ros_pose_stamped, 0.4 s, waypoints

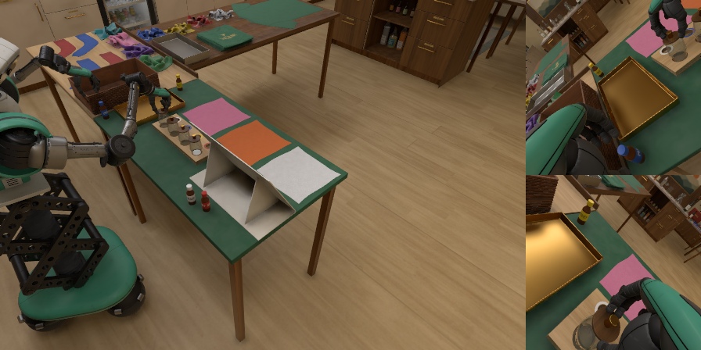R 616 26 933, -1 0 -100, 96 27 -1, 37, tips 15 21 124, 24 73 126, 7 73 126, -10 40 66, -21 39 59. L 403 271 992, 0 1 -100, -100 0 0, 41, tips 15 -19 124, 21 -75 125, 4 -75 125, -12 -76 122, -27 -78 110. Base. Camera 67 -1270 1792, 49 53 -69, 75 -67 2
right_pose: {position: {x: 0.6165, y: 0.0263, z: 0.9332}, orientation: {x: -0.605, y: -0.796, z: 0.004, w: 0.002}}
right_gripper: {position: 0.0374}
right_thumb: {thumb_x: 0.0153, thumb_y: 0.0207, thumb_z: 0.1244}
right_index: {index_x: 0.0235, index_y: 0.0730, index_z: 0.1256}
right_middle: {middle_x: 0.0066, middle_y: 0.0734, middle_z: 0.1258}
right_ring: {ring_x: -0.0098, ring_y: 0.0401, ring_z: 0.0660}
right_little: {little_x: -0.0214, little_y: 0.0389, little_z: 0.0595}
left_pose: {position: {x: 0.4034, y: 0.2708, z: 0.9923}, orientation: {x: -0.707, y: 0.707, z: 0.004, w: 0.004}}
left_gripper: {position: 0.0414}
left_thumb: {thumb_x: 0.0148, thumb_y: -0.0187, thumb_z: 0.1245}
left_index: {index_x: 0.0209, index_y: -0.0749, index_z: 0.1254}
left_middle: {middle_x: 0.0042, middle_y: -0.0753, middle_z: 0.1251}
left_ring: {ring_x: -0.0123, ring_y: -0.0758, ring_z: 0.1217}
left_little: {little_x: -0.0274, little_y: -0.0777, little_z: 0.1095}
base: {forward: 0.0000, left: 0.0000, turn_left: 0.000}

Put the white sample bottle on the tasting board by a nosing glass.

right_pose: {position: {x: 0.6094, y: 0.0177, z: 0.9691}, orientation: {x: -0.610, y: -0.792, z: 0.005, w: 0.004}}
right_gripper: {position: 0.0404}
right_thumb: {thumb_x: 0.0155, thumb_y: 0.0198, thumb_z: 0.1249}
right_index: {index_x: 0.0235, index_y: 0.0742, index_z: 0.1256}
right_middle: {middle_x: 0.0066, middle_y: 0.0743, middle_z: 0.1256}
right_ring: {ring_x: -0.0098, ring_y: 0.0401, ring_z: 0.0661}
right_little: {little_x: -0.0211, little_y: 0.0389, little_z: 0.0595}
left_pose: {position: {x: 0.4034, y: 0.2707, z: 0.9924}, orientation: {x: -0.707, y: 0.707, z: 0.004, w: 0.004}}
left_gripper: {position: 0.0416}
left_thumb: {thumb_x: 0.0155, thumb_y: -0.0181, thumb_z: 0.1242}
left_index: {index_x: 0.0209, index_y: -0.0742, index_z: 0.1255}
left_middle: {middle_x: 0.0041, middle_y: -0.0752, middle_z: 0.1251}
left_ring: {ring_x: -0.0124, ring_y: -0.0760, ring_z: 0.1216}
left_little: {little_x: -0.0274, little_y: -0.0776, little_z: 0.1095}
base: {forward: 0.0000, left: 0.0001, turn_left: 0.000}
